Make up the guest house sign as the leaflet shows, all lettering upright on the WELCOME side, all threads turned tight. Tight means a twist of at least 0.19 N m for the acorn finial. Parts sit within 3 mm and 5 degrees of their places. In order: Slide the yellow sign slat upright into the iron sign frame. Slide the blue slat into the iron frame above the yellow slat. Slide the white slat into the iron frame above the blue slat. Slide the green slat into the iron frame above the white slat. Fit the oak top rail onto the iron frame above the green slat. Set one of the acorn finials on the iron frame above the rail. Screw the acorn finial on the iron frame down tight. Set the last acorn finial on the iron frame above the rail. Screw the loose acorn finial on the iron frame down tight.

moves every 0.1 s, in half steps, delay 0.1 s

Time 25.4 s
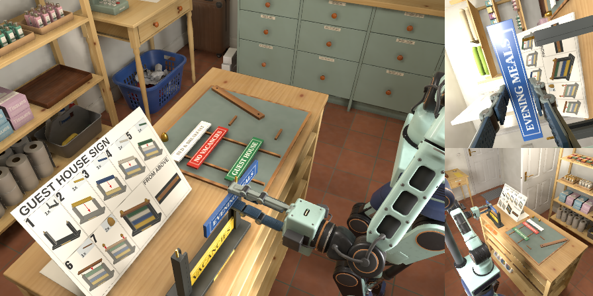C541 R506656387415500552500600500039e609591390

R475508487
R459514479503500497500
R449518476506500496500
R451518488505498498500
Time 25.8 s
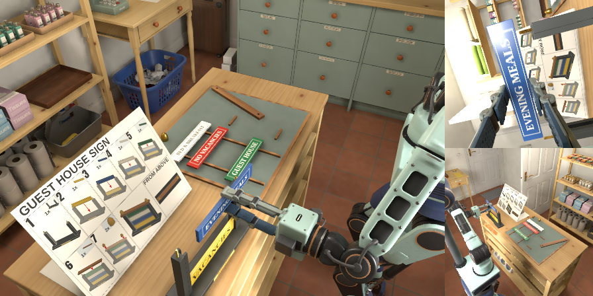C541 R499658384415500553501600502039e604598388

R462518502503498497500
R480518507503498499500
R492520503
R498516495
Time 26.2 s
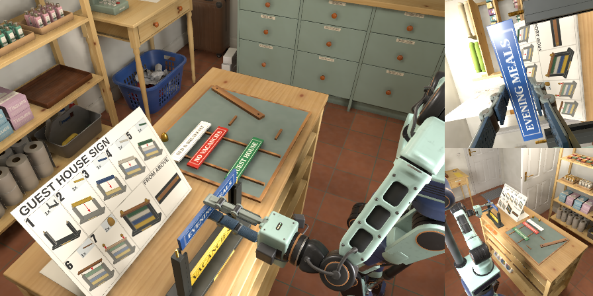C541 R493662384415499553502600505039e601603388

R499508493
R497508497496500500500
R498514499492500503500
R500524500494500504500
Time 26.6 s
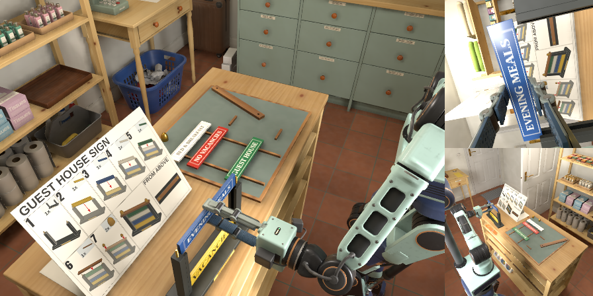C541 R492664383415500552502600503039e601604387

R500536500495500502500
R499552502
R499566502499500502500
R499572502
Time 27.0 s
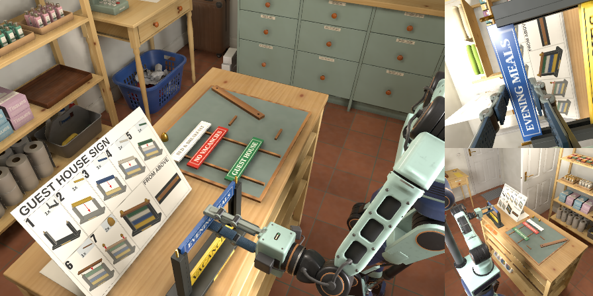C541 R492673383415500552500600500039e599612385

R499570502500500500500
R499558502
R499540502501500498513
hold
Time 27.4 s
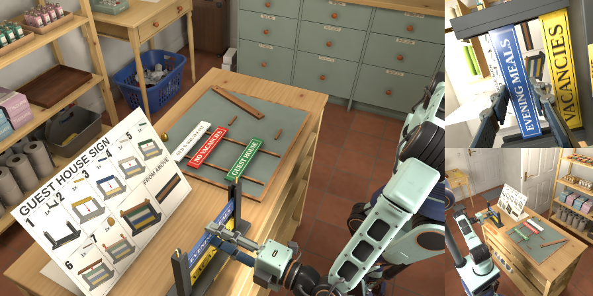C541 R492687383415499552499600500039e597622384

R499498502
R499492502496500494500
R497494501490500487500
R497498503485500479500
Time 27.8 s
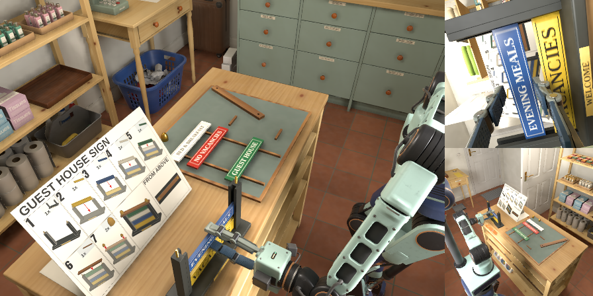C541 R492687384415503552502600498052e597618385

R495498502482500471500
R495498502481500468500
R495500502481500468500
R495502502481500468500
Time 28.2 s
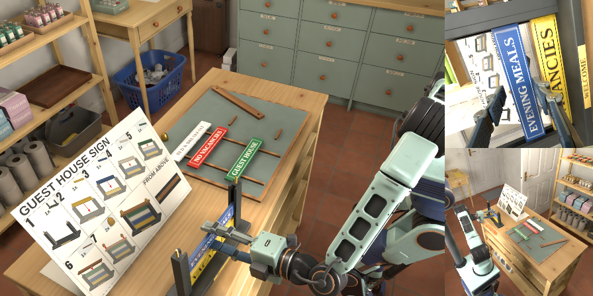C541 R491687384418527550523596485052e594604392

R495504502479500467500
R497506503479500467500
R497506501480500470500
R501510498481500473500
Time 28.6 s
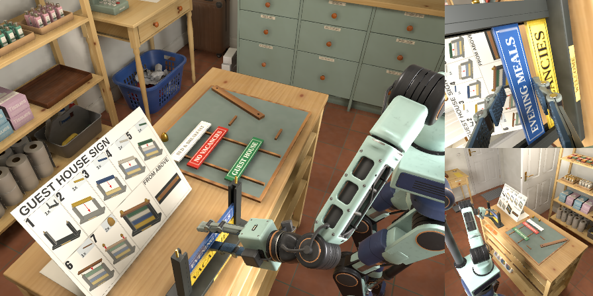C541 R490688385428553544545585472052e589595403

R503512497484500476500
R503508499491500485500
hold
hold
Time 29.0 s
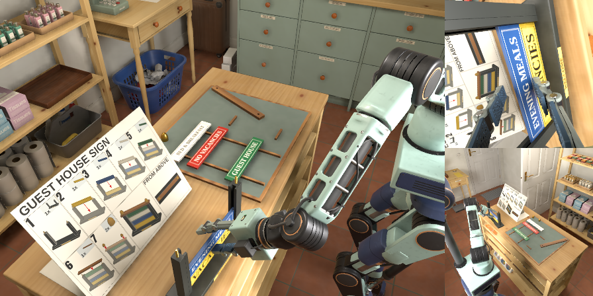C541 R490690385436566539556575465052e586593408

hold
R509490493
R520476489
R525454497500500496500
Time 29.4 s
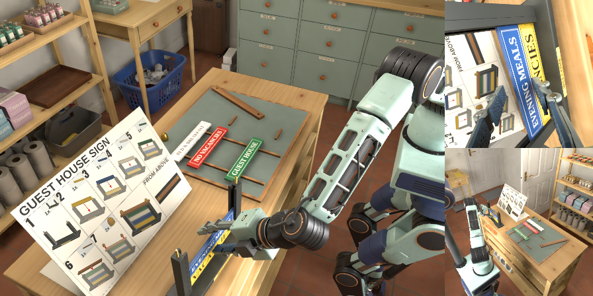C541 R492688383436566539556575465052e588591407

R519438517500502489500
R495440548499502482500
R474450573499504478500
R458458589499504478500
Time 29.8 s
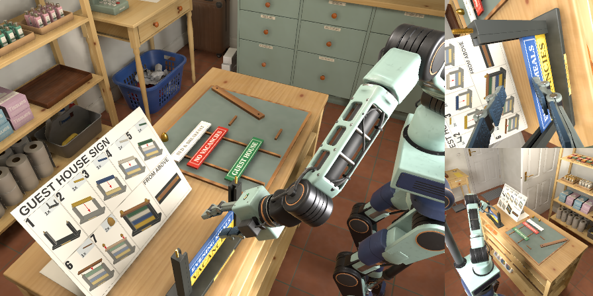C541 R492675393445573540564568464052e588582417

R458460589499502478500
R461462592497502477500
R464468596496502479500
R467472599493502480500
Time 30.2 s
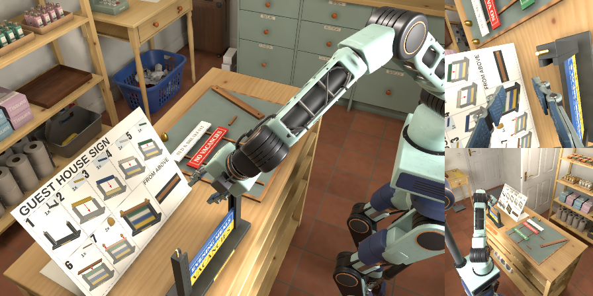C541 R484668413458582539574555461052e582581431

R472478599493502480500
R476484603491502479500
R479492602491500481500
R480498604490500483500
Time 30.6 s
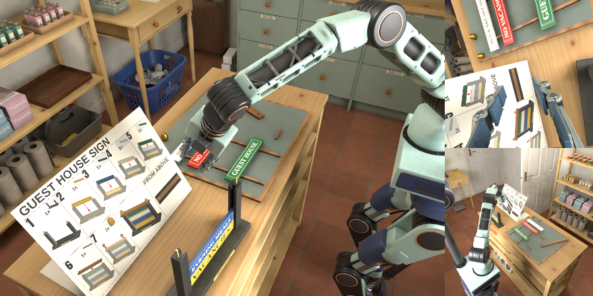C541 R478664435472590534581541458052e577582445

R485504604488500482500
R488512606488500482500
R493518604487500484500
R496524602486500488500
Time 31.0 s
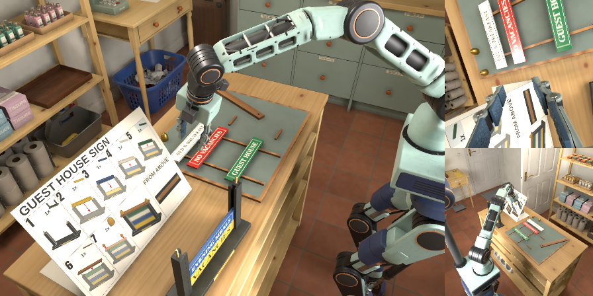C541 R476666457485596525585526455052e572587458

R499528601486498488500
R502534603485498489500
R504538599485498489500
R509540597484500491500
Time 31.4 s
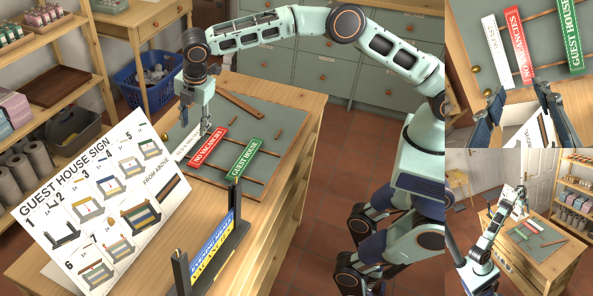C541 R476673479493599514588513454052e568595472

R511542593486500492500
R513538588487498495500
R512534574487498495500
R508524553490500498500
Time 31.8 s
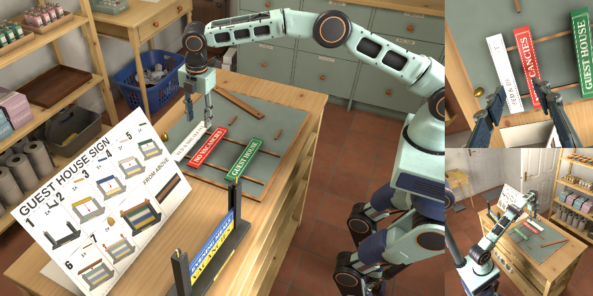C541 R479681498498600503589503454052e567605484

R506518533494500498500
R505508515
R500502504
hold
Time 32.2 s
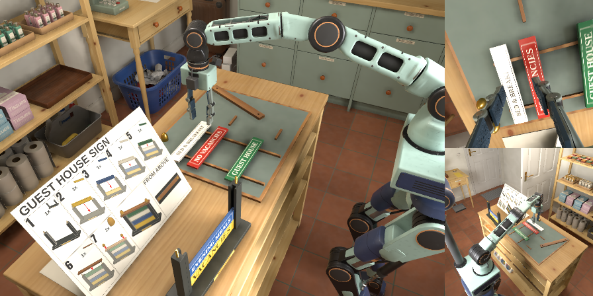C541 R479684502499600500589501454052e566608487

hold
B501501500
B508504500
B517510500
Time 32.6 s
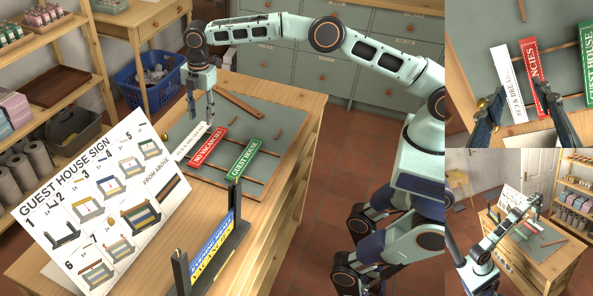C541 R478683502499600501589501454052e565608487

B522514500
R498504499500500500500 B518511500
hold
hold
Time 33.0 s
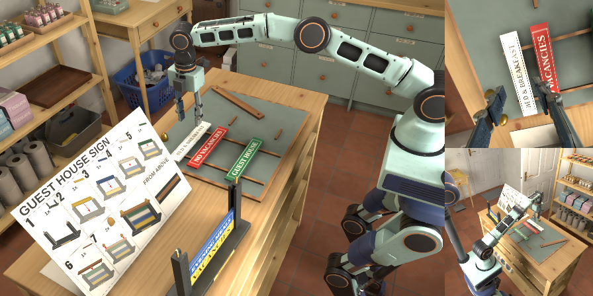C541 R470684501499600501589501454052e557608486

hold
hold
hold
hold
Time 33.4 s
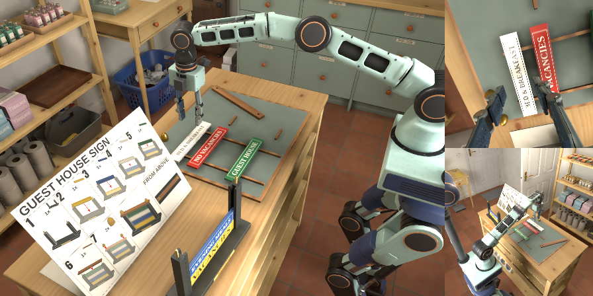C541 R470684502499600501589501454052e557607486

R499514497
R498532495
R498552495
R497566492499500497500
